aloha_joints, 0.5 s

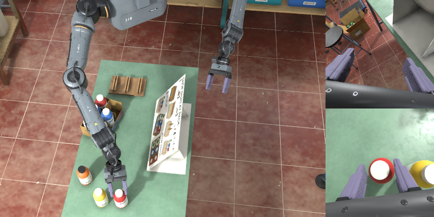R joints 71 38 -84 45 -42 -18 -74, 737 -453 135, 53 -17 -83, -30 -95 0, 52. L joints 36 69 -60 119 -21 -13 -147, 511 189 224, 60 -58 -55, -80 -37 -48, 94. Torso joints 521. Base. Camera 1425 -556 1857, -48 24 -84, 46 89 -2
[0.637, 1.202, -1.041, 2.080, -0.368, -0.225, -2.563, 1.00, 1.231, 0.662, -1.468, 0.782, -0.733, -0.314, -1.296, 0.56, 0.521, 0.000, 0.000, 0.000]

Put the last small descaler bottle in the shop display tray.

[0.637, 1.202, -1.041, 2.080, -0.368, -0.225, -2.563, 1.00, 1.231, 0.663, -1.468, 0.782, -0.734, -0.314, -1.296, 0.00, 0.521, 0.000, 0.000, 0.000]
